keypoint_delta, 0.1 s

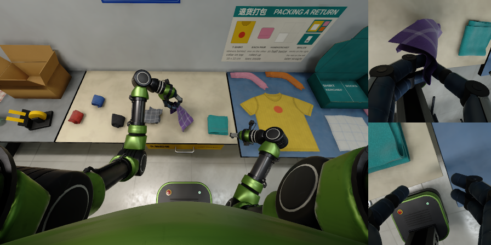R 310 774 305, 0 96 28, 96 7 -26, 55, tips 0 -36 145, 12 36 147, -12 36 147. L -44 659 452, 33 95 -1, 95 -33 -2, 0, tips 0 6 144, 12 -6 144, -12 -7 143. Base. Head 0 62. Camera 1665, 0 88 47, 100 0 0

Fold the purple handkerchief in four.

R500500500505500499496500501t500500500i500500500m500500500 L484513501502499500502499500t500494497i500508496m500508496 B500500500 E501500
